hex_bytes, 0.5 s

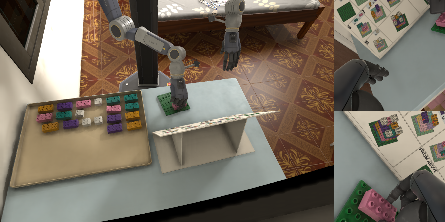R 79 806 569, -19 98 -10, 35 -3 -94, 13, tips 14 28 124, 16 68 125, 6 44 63, -10 43 55, -22 42 51. L 310 702 770, 0 100 0, -3 0 100, 96, tips 15 12 123, 21 -106 124, 4 -106 125, -12 -107 122, -28 -104 102. Base. Camera 836, 3 84 55, 100 -4 0

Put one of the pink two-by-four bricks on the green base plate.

7EB814797800800800FFF7EF7FE8058008008008008008008008008008008008007FA7F8806800800800000800800800800800800800800800800800800800800800800800800
